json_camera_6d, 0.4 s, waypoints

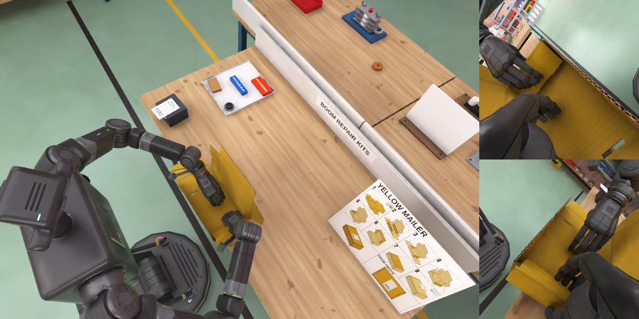R -33 283 1224, 5 53 85, -57 -68 46, 41, tips 15 21 124, 21 77 125, 4 77 126, -12 72 121, -28 75 109. L -124 155 1320, 15 39 91, -50 -77 41, 77, tips 15 -1 124, 21 -94 125, 4 -93 125, -12 -94 122, -28 -95 107. Base. Camera 2060, 1 -46 -89
{"right": {"position": [-0.033, 0.283, 1.224], "rotation": [-0.818, 0.508, -0.270, -0.573, -0.681, 0.455], "gripper": 0.041, "thumb": [0.015, 0.021, 0.124], "index": [0.021, 0.077, 0.125], "middle": [0.004, 0.077, 0.126], "ring": [-0.012, 0.072, 0.121], "little": [-0.028, 0.075, 0.109]}, "left": {"position": [-0.124, 0.155, 1.320], "rotation": [-0.856, 0.511, -0.078, -0.495, -0.767, 0.408], "gripper": 0.077, "thumb": [0.015, -0.001, 0.124], "index": [0.021, -0.094, 0.125], "middle": [0.004, -0.093, 0.125], "ring": [-0.012, -0.094, 0.122], "little": [-0.028, -0.095, 0.107]}, "base": [0.000, 0.000, 0.000]}

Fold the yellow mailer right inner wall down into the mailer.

{"right": {"position": [-0.027, 0.295, 1.233], "rotation": [-0.803, 0.525, -0.282, -0.592, -0.648, 0.480], "gripper": 0.035, "thumb": [0.015, 0.027, 0.124], "index": [0.021, 0.076, 0.125], "middle": [0.004, 0.076, 0.126], "ring": [-0.012, 0.073, 0.121], "little": [-0.028, 0.066, 0.109]}, "left": {"position": [-0.129, 0.165, 1.337], "rotation": [-0.861, 0.501, -0.086, -0.490, -0.771, 0.407], "gripper": 0.063, "thumb": [0.018, -0.009, 0.125], "index": [0.023, -0.095, 0.126], "middle": [0.004, -0.093, 0.125], "ring": [-0.012, -0.094, 0.122], "little": [-0.028, -0.094, 0.107]}, "base": [0.000, 0.000, 0.000]}
